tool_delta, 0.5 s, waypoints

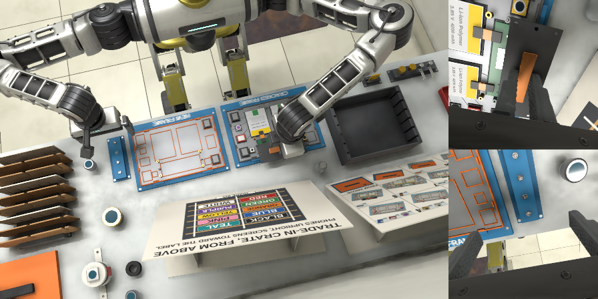R -325 908 315, 0 100 0, -97 0 -24, 110. L 137 948 294, 0 100 0, 24 0 -97, 15. Base. Camera 989, -2 96 29, 100 2 0

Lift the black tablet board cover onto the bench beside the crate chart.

R500500500 L501549521500500500495 B500500500
